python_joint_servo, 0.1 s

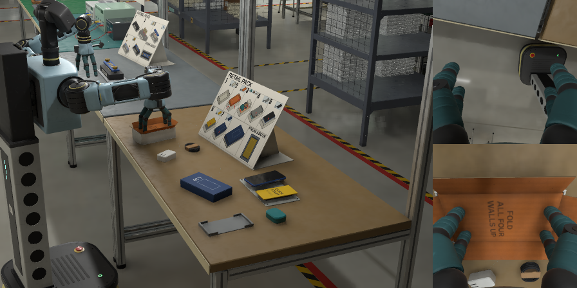R joints 100 31 -102 104 97 -82 70, 440 -77 61, 0 0 -100, 100 2 0, 100, tips 19 -59 132, 19 58 132, -19 58 131, -19 -57 132. L joints -38 87 66 123 104 -115 123, 329 387 198, 0 0 -100, 0 -100 0, 112, tips 19 66 131, 19 -66 131, -19 -66 131, -19 66 131. Torso joints 595. Base. Camera -647 -2248 962, 50 78 -38, 84 -54 1
right.servo_j([1.749, 0.543, -1.776, 1.811, 1.693, -1.425, 1.220])
right.gripper.move(0.100)
right.move_thumb(0.019, -0.059, 0.132)
right.move_index(0.019, 0.058, 0.132)
right.move_middle(-0.019, 0.058, 0.131)
right.move_ring(-0.019, -0.057, 0.132)
left.servo_j([-0.656, 1.513, 1.151, 2.140, 1.814, -2.009, 2.148])
left.gripper.move(0.112)
left.move_thumb(0.019, 0.066, 0.131)
left.move_index(0.019, -0.066, 0.131)
left.move_middle(-0.019, -0.066, 0.131)
left.move_ring(-0.019, 0.066, 0.131)
torso.move(0.595)
base.move(0.000, 0.000, 0.000)

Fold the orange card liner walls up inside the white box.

right.servo_j([1.723, 0.535, -1.795, 1.804, 1.668, -1.400, 1.224])
right.gripper.move(0.101)
right.move_thumb(0.019, -0.058, 0.132)
right.move_middle(-0.019, 0.059, 0.131)
right.move_ring(-0.019, -0.058, 0.132)
left.servo_j([-0.658, 1.522, 1.149, 2.131, 1.814, -2.005, 2.145])
torso.move(0.594)
